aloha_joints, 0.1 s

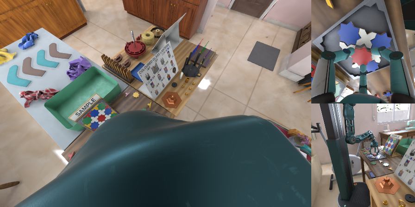R joints -57 -13 112 -40 -96 -98, 261 146 49, 0 -1 -100, -86 51 0, 48, tips 0 -33 152, 28 16 151, -28 16 152. Torso joints 739. Base. Camera 84 -24 850, 37 -16 -91, -40 -92 0
[-0.994, -0.233, 1.963, -0.705, -1.667, -1.714, 0.33, 0.000, -0.033, 0.152, 0.028, 0.016, 0.151, -0.028, 0.016, 0.152, 0.739, 0.000, 0.000, 0.000]

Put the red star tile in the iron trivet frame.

[-0.997, -0.235, 1.963, -0.702, -1.656, -1.709, 0.23, 0.000, -0.024, 0.149, 0.017, 0.010, 0.148, -0.017, 0.009, 0.147, 0.739, 0.000, 0.000, 0.000]
